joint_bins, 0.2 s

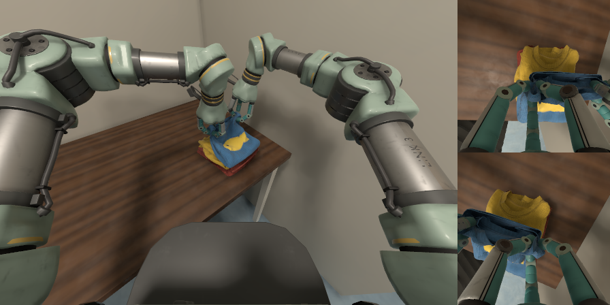R joints 104 11 -100 52 -92 95 -109, 643 -26 950, 5 30 -95, 50 -83 -24, 6, tips 0 -4 145, -1 12 146, -17 3 141. L joints 112 17 -102 96 -120 103 34, 549 60 951, 29 11 -95, 94 -21 27, 4, tips 0 11 146, 7 -4 147, -9 -8 141. Torso joints 247. Base. Head 0 45. Camera 109 0 1285, 70 0 -71, 0 -100 0

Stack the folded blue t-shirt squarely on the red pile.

128 128 128 128 128 128 128 58 128 128 128 128 128 128 128 128 128 128 128 127 129 126 128 129 56 128 128 128 128 128 128 128 128 128 128 128 128 128 128 128
